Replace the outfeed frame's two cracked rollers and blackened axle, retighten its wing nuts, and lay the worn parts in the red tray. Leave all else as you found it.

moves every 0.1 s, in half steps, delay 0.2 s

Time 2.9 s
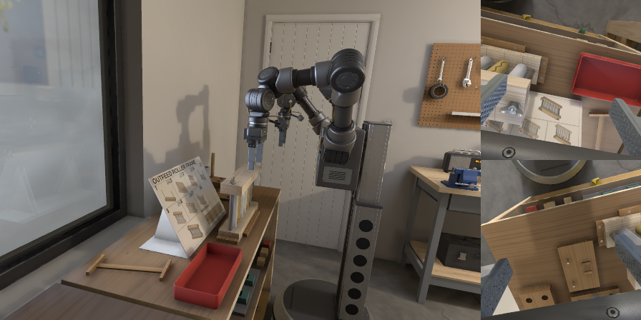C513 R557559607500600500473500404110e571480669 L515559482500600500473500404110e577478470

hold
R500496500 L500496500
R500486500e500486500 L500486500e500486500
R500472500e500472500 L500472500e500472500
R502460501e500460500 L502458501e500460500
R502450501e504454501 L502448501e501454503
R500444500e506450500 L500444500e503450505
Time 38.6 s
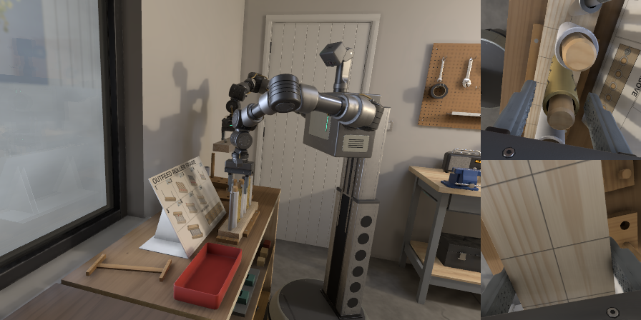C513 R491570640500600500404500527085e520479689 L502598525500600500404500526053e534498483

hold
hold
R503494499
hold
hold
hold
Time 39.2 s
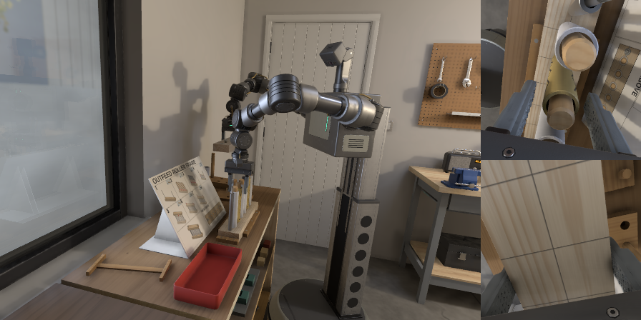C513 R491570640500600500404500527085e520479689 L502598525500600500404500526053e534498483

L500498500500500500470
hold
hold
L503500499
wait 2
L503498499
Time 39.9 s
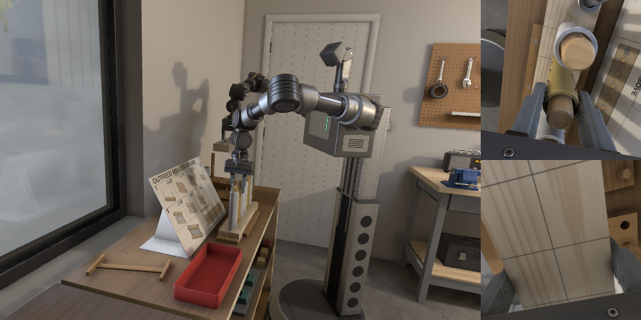C513 R491570640500600500404500527085e520479689 L502598525500600500404500526033e534498483

L501486498
L500468500
L500438500
R503496499 L502412501e517436497
L502392501e521426497
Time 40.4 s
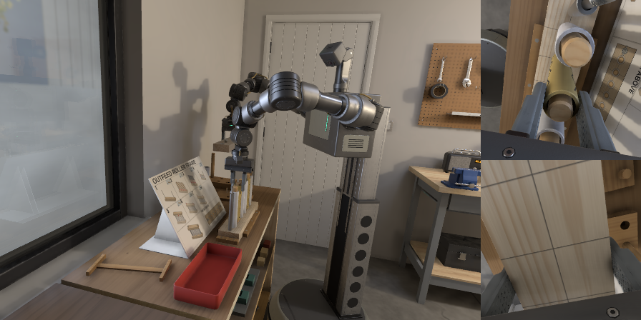C513 R491570640500600500404500527085e520479689 L502592525500600500403500526033e535494482

L502384501e525424499
L503382499e529424500
L502382496e531424504
L503384493e536424504
L509394482e545418504
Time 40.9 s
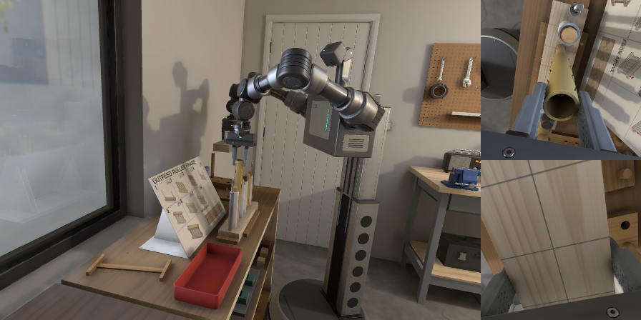C513 R491570640500600500404500527085e520479689 L502564525500600500404500526033e542475482

L522440449495500502500e546442482
L536494415488500501500e541478455
L537534394486500502500e532508438
L527546389488500503500e527518440
L502550390487500505500
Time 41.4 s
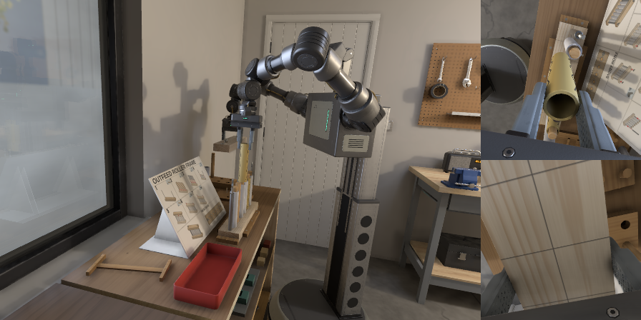C513 R492570640500600500404500527085e520479689 L508553510498600494404500526033e552464475

L478550397485500504500
L461548401485500504500
L453550402485500504500
L451550399487500505500
L451550399487500505500
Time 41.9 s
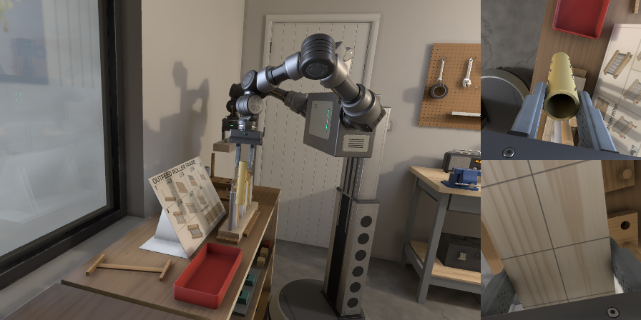C513 R491570640500600500404500527085e520479689 L502566484496598482404501526033e553473466

L449550398487500505500
L450550401486500507500e479558492
L450550401484502506500e481570489
L449550403486502507500e481568493
L450550401487500505500e477572502
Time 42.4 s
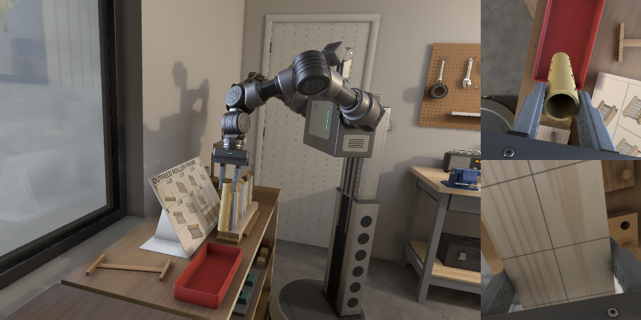C513 R491570640500600500404500527085e520479689 L490578459493596472404501527033e548486464

L451548403487500505500e476574508
L453546409487500505500e476582513
L457542418487500505500e474580521
L471538444489500504500
L484530473
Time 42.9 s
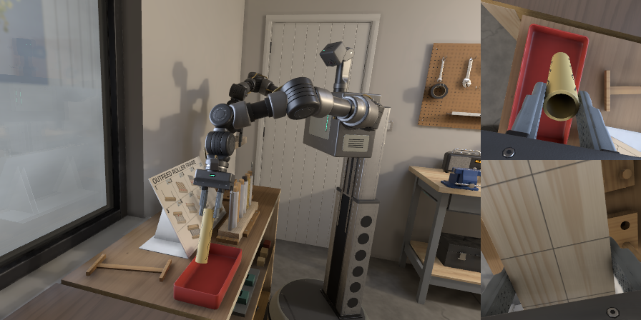C513 R491570640500600500404500527085e520479689 L479591436490592462404501526033e542505467

L495518493
L498504499
hold
hold
hold
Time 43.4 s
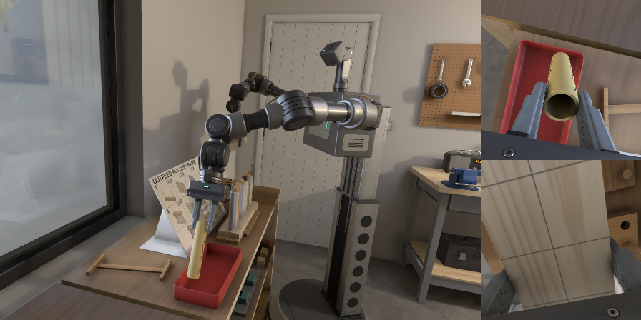C513 R491570640500600500404500527085e520479689 L476595432489591459404500527033e540510469

L500514500500500500505
L500528500
L500546500e498542508
L498552499e497548512
L502552501e497546512
L500536504499500502500
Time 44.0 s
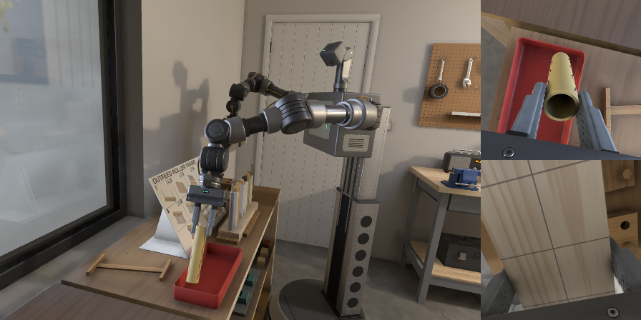C513 R491570640500600500404500527085e521479689 L476602432489591460404501527033e539518471

L508532524
L512530544
L518540555e510518487
L517550552
L514558544
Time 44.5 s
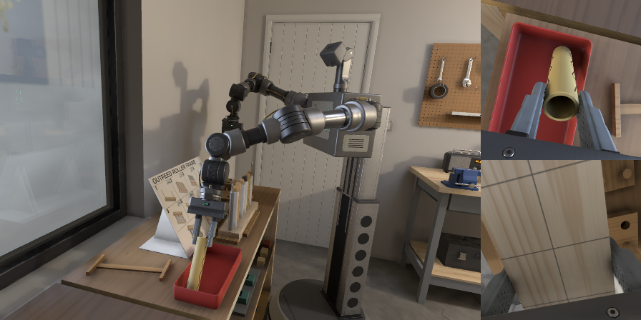C513 R492570640500600500404500527085e520479689 L478611438489590458404500527033e540522470

L512564535
L508562526
L506558516
L503552508
L504546502
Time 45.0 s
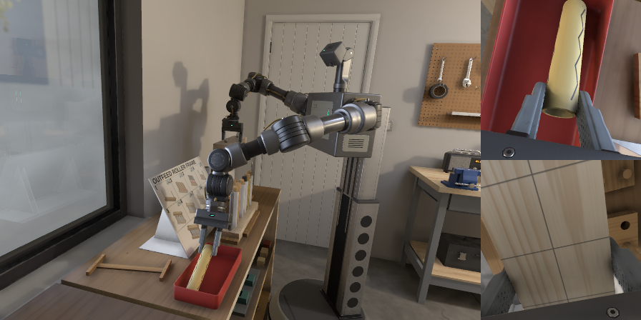C513 R491570640500600500404500527085e520479689 L480625447489591459404500526032e540532474

L502538501
L501532498
L501518498
hold
L500500500
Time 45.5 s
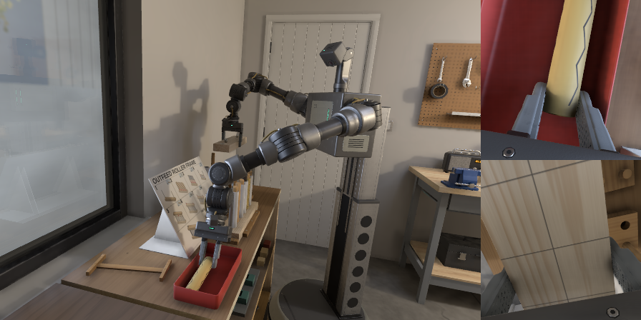C513 R491570640500600500404500527085e520479689 L480635447489590459404500527032e539539478

hold
hold
L500500500502500501510
L500500500502500501509
hold
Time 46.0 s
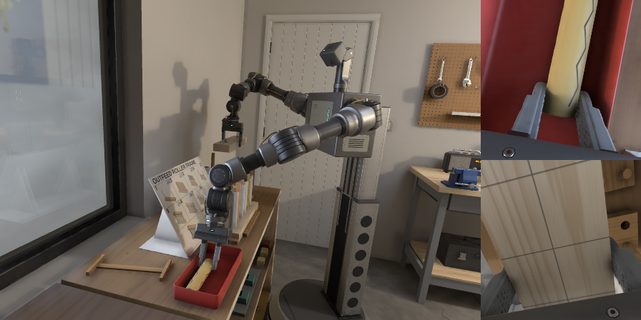C513 R491570640500600500404500527085e520479689 L480636447489590459404500526032e539539478

hold
L503492499
L503480499
L502458501
L502432505
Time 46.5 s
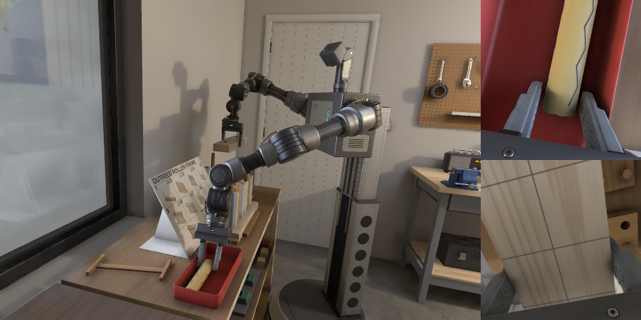C513 R491570640500600500404500527085e520479689 L480633447488591459404500526041e540538477

L507414519503500499511
L514410544506500496500
L520414569509500495500e504430478
L523420582511500496500e503436484
L526426585511500496500e498434495
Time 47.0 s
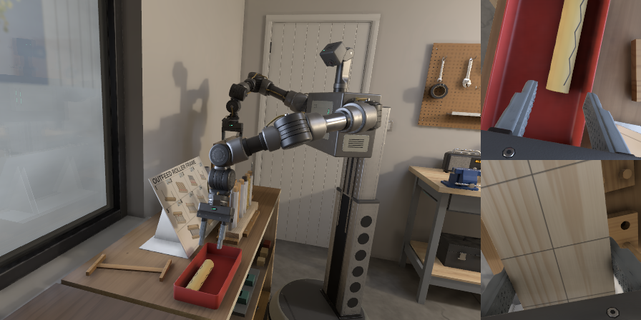C513 R491570640500600500404500527085e520479689 L482615455489592463404500527052e541522468

Re501498498 L527428588511500496500e495428506
L526426590512500494500e489418519
L528428591512498494500e491418523
L529432593512498494500e490420531
L531442597512500494500e490428535
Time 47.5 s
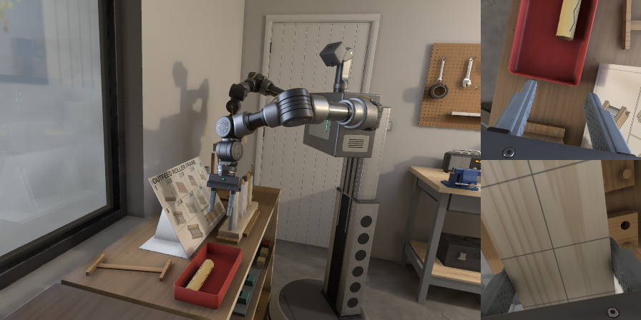C513 R491570640500600500404500527085e520479689 L488596477491595471404499527052e540504469

L531452601512500494500e491438538
L532462609513500495500e490450540
L532472610512500497500e487458547
L533480613511500496500e485466550
L534490614512500494500
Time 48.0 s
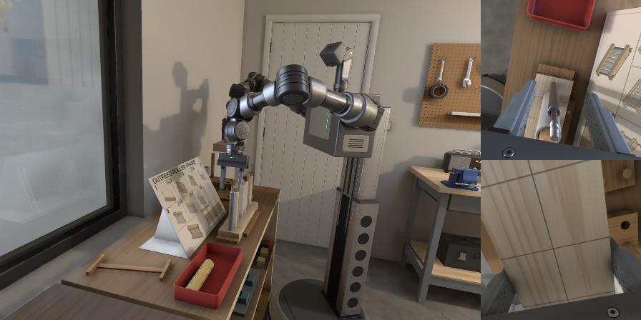C513 R491570640500600500404500527085e520479689 L496585503494598480404499527052e538489478

L534494614512500494500
L533496613512500497500
L533496613512500497500
L533494613511500496500
L533494613511500496500e481500562
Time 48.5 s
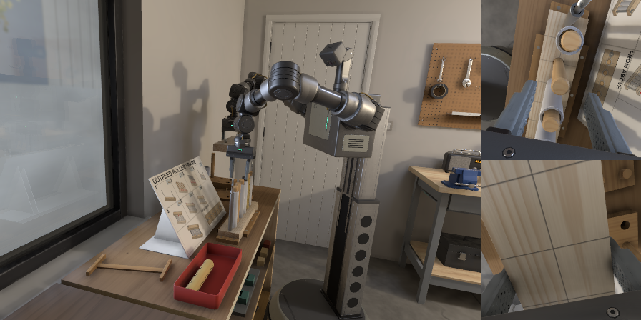C513 R491570640500600500404500527085e520479689 L504583531497599490404500527052e533488491

L533496613512500497500e484502561
L532500609512500497500e485510559
L527512593511500496500e486520553
L518532564
L510550534504500500500
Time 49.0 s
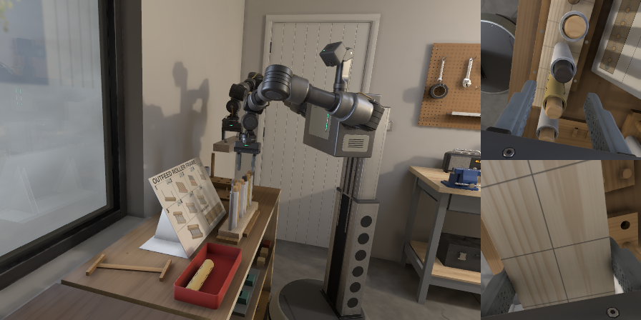C513 R491570640500600500404500527085e520479689 L511583558500600498404500527052e529490506

L506562512
L502558501
L501546498500500500500
L501528498
L502512501
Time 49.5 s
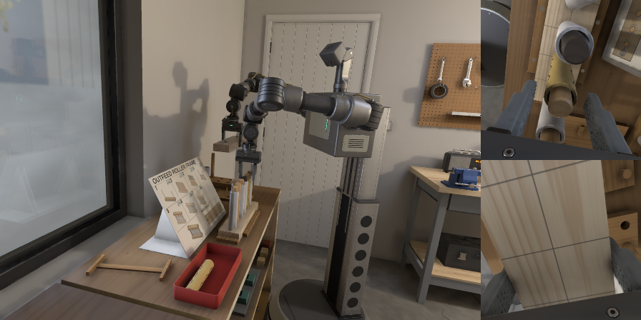C513 R491570640500600500404500527085e520479689 L512596563500600500404500527052e527500510

hold
hold
hold
hold
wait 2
L501498498
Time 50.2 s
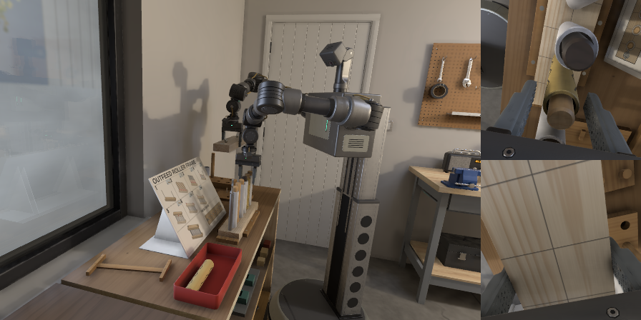C513 R491570640500600500404500527085e520479689 L512598563500600500404500527052e527501510

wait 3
L502498501500500500471
hold
hold
L501500498
hold
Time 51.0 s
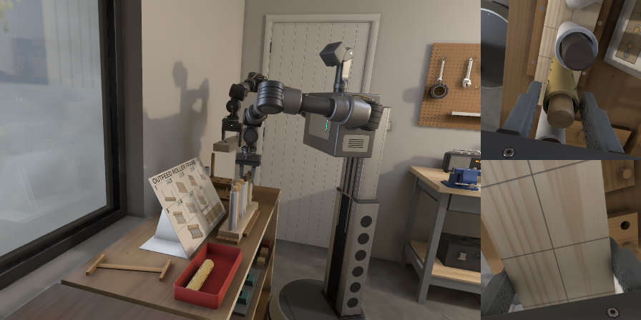C513 R491570640500600500404500527085e520479689 L513598563500600500404500527033e527501510

hold
L503494499
L503480499
L500456500
L500428500e510444494
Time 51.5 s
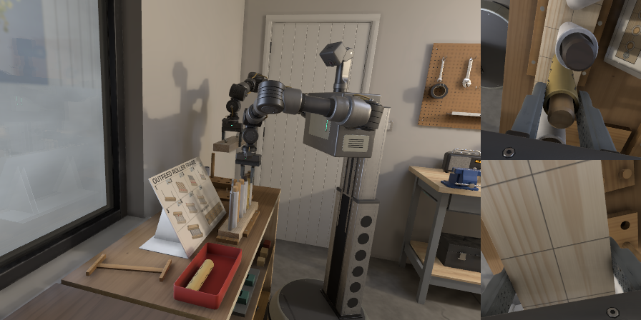C513 R491570640500600500404500527085e520479689 L513596563500600500404500527033e527500510

L503404499e515428492
L503390499e521416492
L503386499e528408498
L500384500e535400501
L499382497e538406498
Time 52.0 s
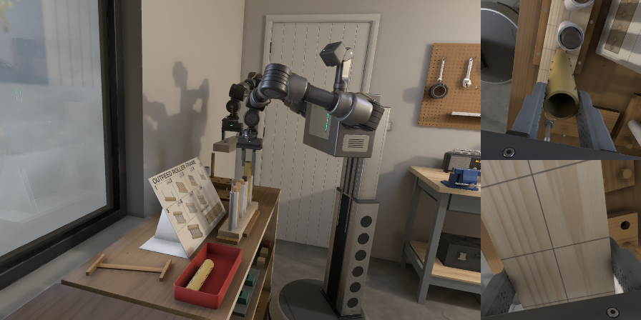C513 R491570640500600500404500527085e520479689 L513573563500600500404500527033e531482508

L501382494e542414496
L499400471497500501500e548418487
L494432433495500502500e546434469
L490466400492500503500e537460447
L488488381490500502500e527482433
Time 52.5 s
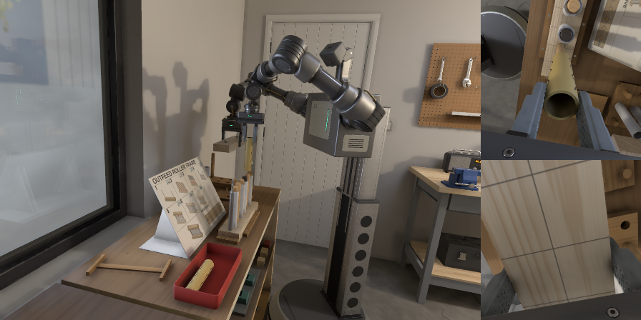C513 R491570640500600500404500527085e520479689 L512548557499600498404500527033e542461505

L488498377490500502500e525492434
L487500379490500502500e526496437
L493508384489500504500e525500439
L503520386488500503500e523506438
L507532388489500504500e519516438
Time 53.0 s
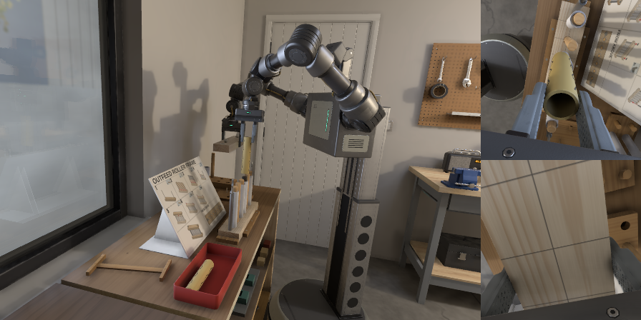C513 R491570640500600500404500527085e520479689 L509547527498600491404500527033e549459488

L504544389489500504500e515524441
L494550393489500504500
L481554396490500502500
L473554399490498502500
L472554400489500504500
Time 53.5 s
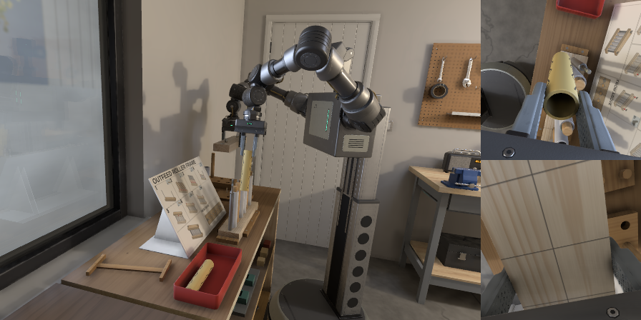C513 R491570640500600500404500527085e520479689 L508558500495598482404500527033e552465474

L472554400489500504500
L473554399489500504500
L471554398489500504500
L470552399488500506500
L469554399489500504500e497560470
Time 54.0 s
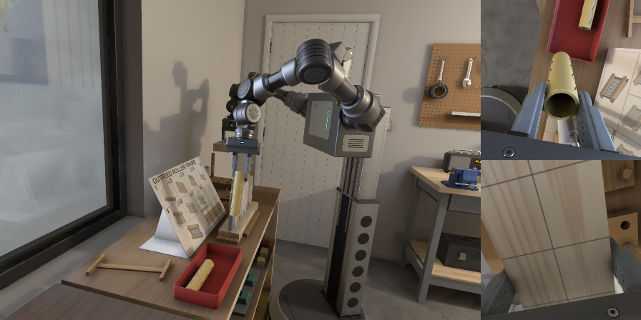C513 R491570640500600500404500527085e520479689 L500574472493596473404501527033e551476466

L470552401489500504500e496564471
L470554399489500504500e496574471
L470552399488500506500e499574473
L471552402489500504500e500576478
L472548409491500505500e499570484
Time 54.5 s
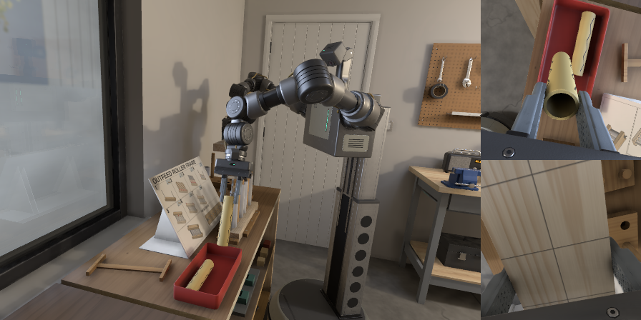C513 R491570640500600500404500527085e520479689 L493586449491593465404501526033e551493458

L478540425492500503500e497558492
L485526448494500504500e497538496
L491512473
L495504491
hold
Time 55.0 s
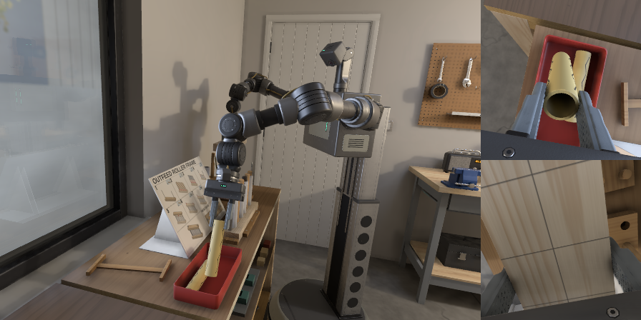C513 R491570640500600500404500527085e520479689 L488595433489591460404500526033e550505456

hold
hold
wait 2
L502510501500500500505
L503522504e498524499
L503540504e498538499
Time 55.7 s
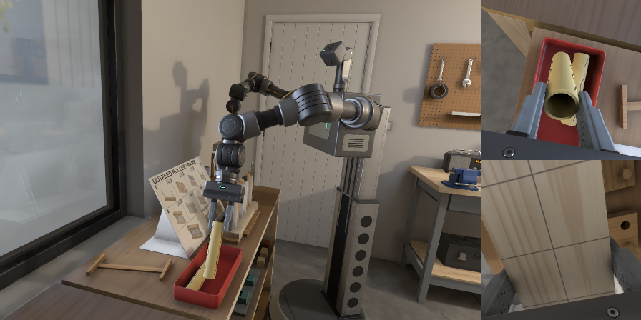C513 R491570640500600500404500527085e520479689 L488595433489591460404500526033e550506457

L501548503
L502546501
L503536504499502502500
L507528519
L511526536
